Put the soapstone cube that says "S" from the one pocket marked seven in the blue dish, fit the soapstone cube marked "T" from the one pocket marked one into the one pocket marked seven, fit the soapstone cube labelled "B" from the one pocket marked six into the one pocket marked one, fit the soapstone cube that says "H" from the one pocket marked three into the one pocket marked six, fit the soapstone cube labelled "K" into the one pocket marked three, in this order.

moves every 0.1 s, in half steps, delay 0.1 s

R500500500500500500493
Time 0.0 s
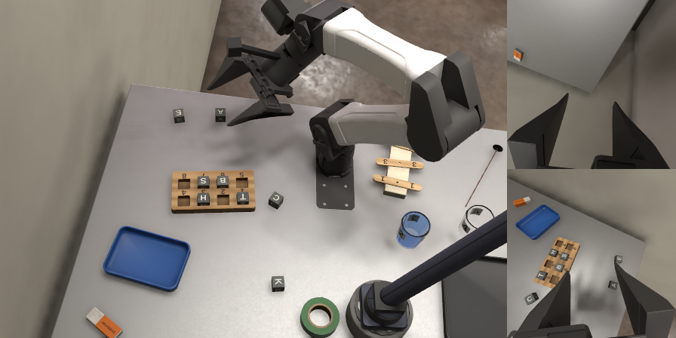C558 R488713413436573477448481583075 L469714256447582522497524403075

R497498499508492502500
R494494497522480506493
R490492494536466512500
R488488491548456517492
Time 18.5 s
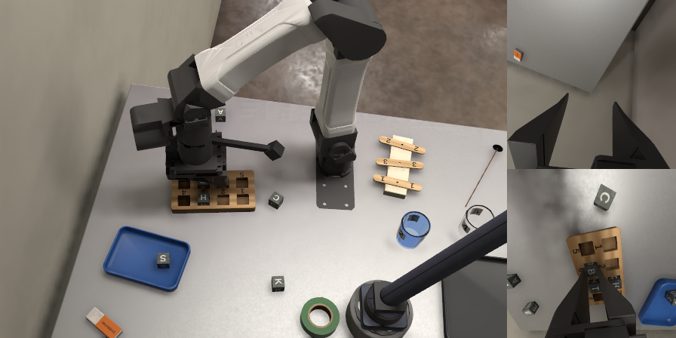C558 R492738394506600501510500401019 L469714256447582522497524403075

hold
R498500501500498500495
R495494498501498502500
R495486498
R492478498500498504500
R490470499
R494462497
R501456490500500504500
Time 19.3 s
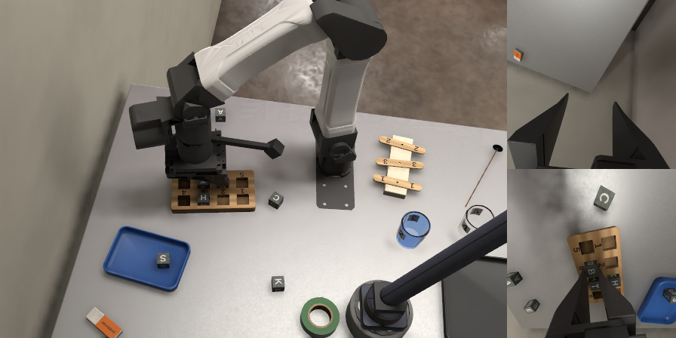C558 R491735394506600501510501401019 L469714255447582522497524403075

R513456482
R534468470500502500500
R551486460501502497500
R549506461499502498500
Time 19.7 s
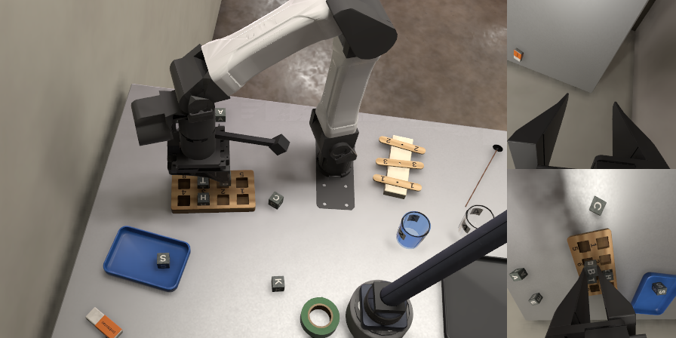C558 R494730391505600501510501401019 L469714255447582522497524403075

R542522468
R527528483
R515526490501500497500
R509516495
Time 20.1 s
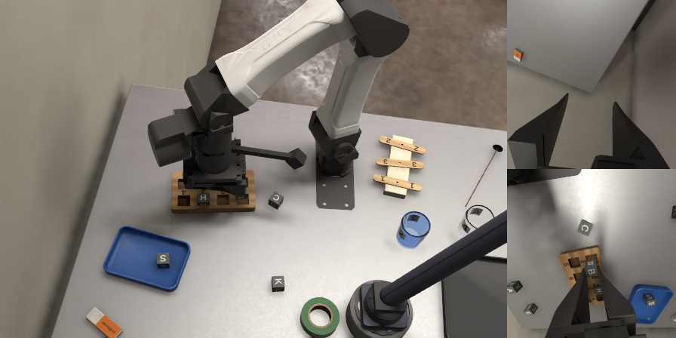C558 R500733386506600501510501400019 L469714255447582522497524403075

R505510497
hold
hold
R502508503502502499500
R499512507503504501500
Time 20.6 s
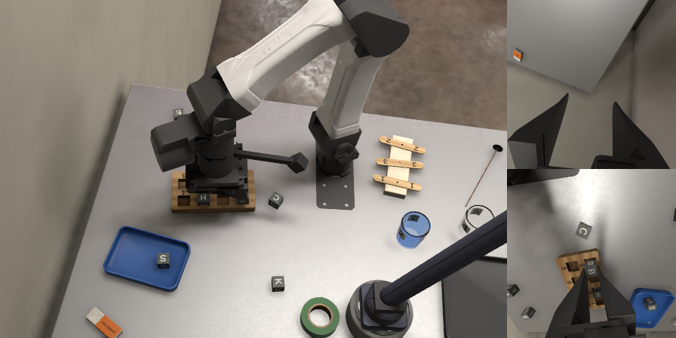C558 R500734386506600501510501401019 L469714255447582522497524403075

R499514507
R501516506
R502518503
R502520503
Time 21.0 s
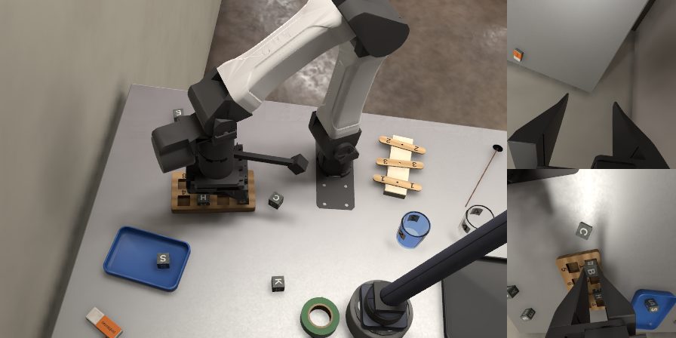C558 R500735386505600502509501400019 L469714256447582522497524403075

R502520503
R502518503
hold
hold
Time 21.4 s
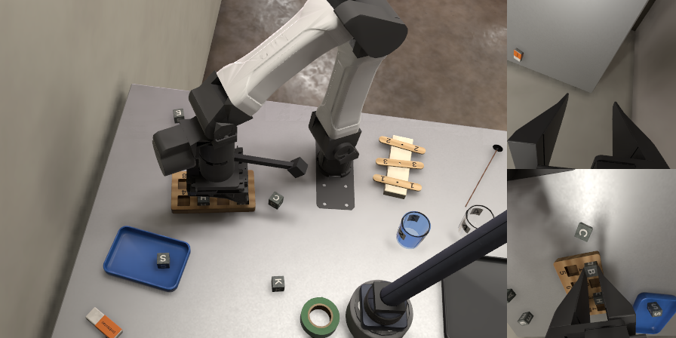C558 R500738387505600502509501400019 L469714255447582522497524403075

hold
R500508504503502498511
hold
hold
R499506503500502500500
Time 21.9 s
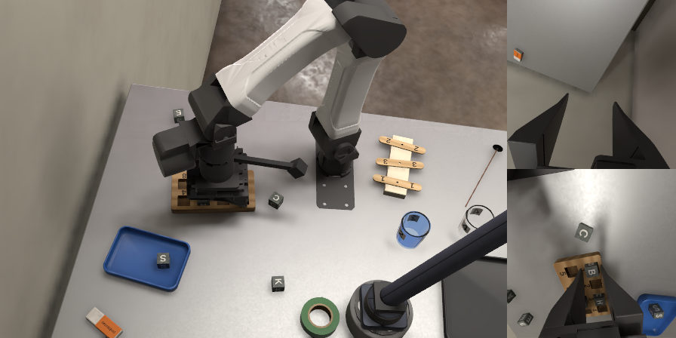C558 R501738387506600503509502400030 L469714256447582522497524403075

R497490499
R492466498499502503500
R480450497
R460452497498500505500
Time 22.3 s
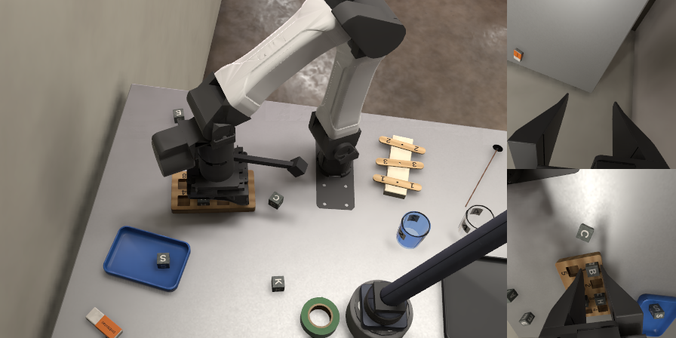C558 R500735387507600503509502400030 L469714256447582522497524403075

R442466498497498504500
R427484500
R422500500
R426510498500500500500
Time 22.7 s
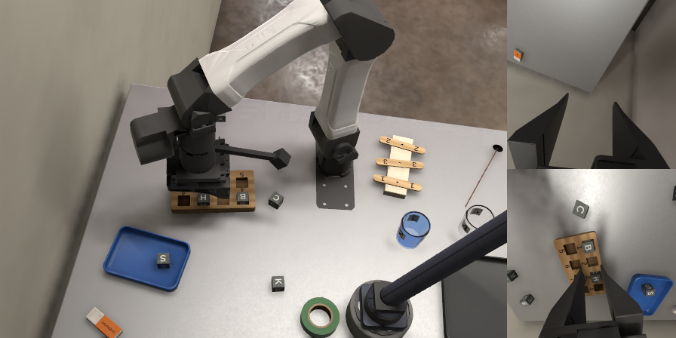C558 R489731386505600502510501400030 L469714256447582522497524403075

R441514496
R460516497
R474514498
hold
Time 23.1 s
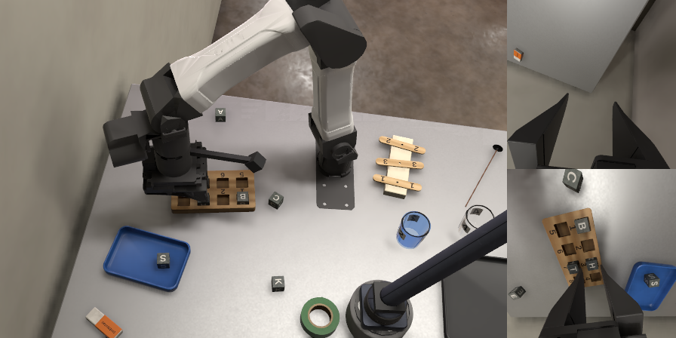C558 R483733386506600502509501400030 L469714255447582522497524403075

hold
hold
R497512499498500501500
R503522501497500499500
R507528501498500497500
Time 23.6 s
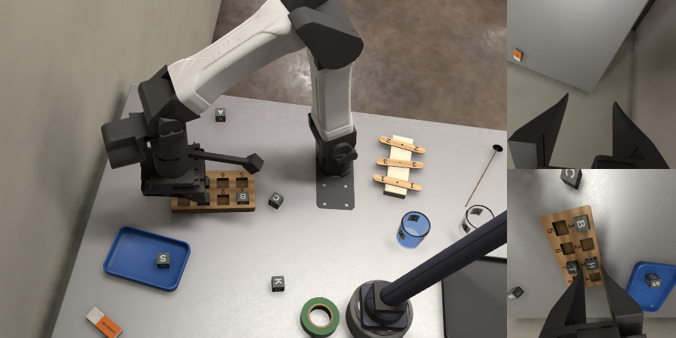C558 R482734385505600501509501400030 L469714256447582522497524403075

R510526501
R507522501
R505516502
hold
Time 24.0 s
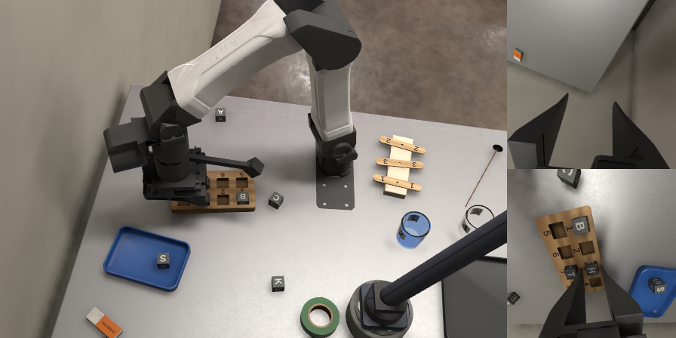C558 R483737386506600501509501400030 L469714255447582522497524403075

hold
hold
R503508501499500498485
hold
hold
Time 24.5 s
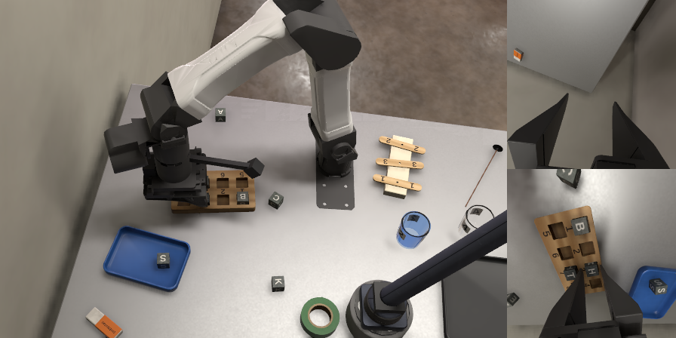C558 R483737386506600501509500400019 L469714256447582522497524403075

hold
R502504499499500498495
R499498498498500501500
R497492499
R496484500
R495474498
R493464499497500504500
R497458504
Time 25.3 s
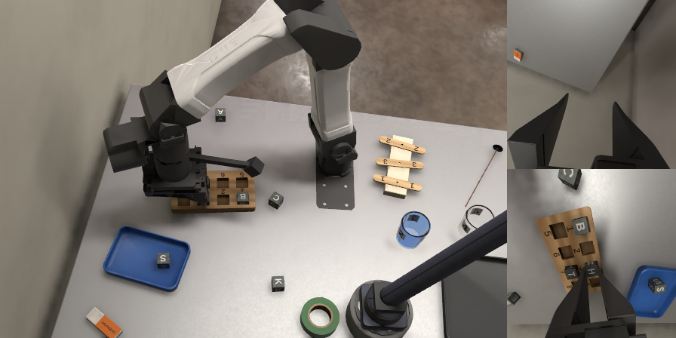C558 R483735386507600501509501400019 L469714256447582522497524403075

R505452513498500505500
R522460527499498503500
R542476543500498500500
R549498546
